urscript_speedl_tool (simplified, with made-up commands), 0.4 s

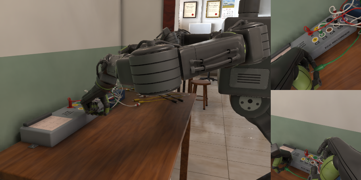R -33 120 923, -45 76 -47, -89 -39 24, 22, tips 17 22 106, 17 73 107, 6 44 74, -10 40 66, -21 39 60. L -130 288 784, 14 98 12, 91 -8 -41, 1, tips 18 -35 105, 19 -57 107, 7 -45 63, -10 -42 56, -22 -42 51. Base. Camera 333, 0 23 97, 100 -1 0

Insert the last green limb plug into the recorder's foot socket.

right: speedl(in_tool([0.025, -0.002, 0.039, 0.00, 0.00, 0.00]), a=5)
right: rq_move(197)
right: set_thumb([0.000, 0.000, 0.000])
right: set_index([0.000, 0.000, 0.000])
right: set_middle([0.000, 0.000, 0.000])
right: set_ring([0.000, 0.000, 0.000])
right: set_little([0.000, 0.000, 0.000])
left: speedl(in_tool([0.061, 0.034, -0.093, -0.68, 0.67, 0.38]), a=5)
left: rq_move(255)
left: set_thumb([0.000, 0.000, 0.000])
left: set_index([0.000, 0.000, 0.000])
left: set_middle([0.000, 0.000, 0.000])
left: set_ring([0.000, 0.000, 0.000])
left: set_little([0.000, 0.000, 0.000])
set_base([0.000, 0.000, 0.000])
